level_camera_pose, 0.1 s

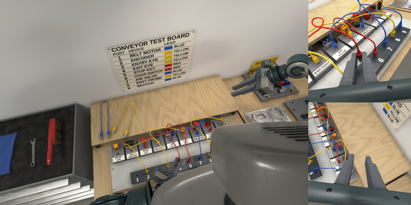R 355 674 490, -54 81 20, 34 -1 94, 30. L 69 902 211, 43 53 73, 86 -1 -50, 14. Base. Camera 1861, -5 84 54, 100 6 0
R589668372446581520534499594030 L517726303543553573586499450014 B500500500

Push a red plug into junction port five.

R589669372 L518731301534558574591500458000
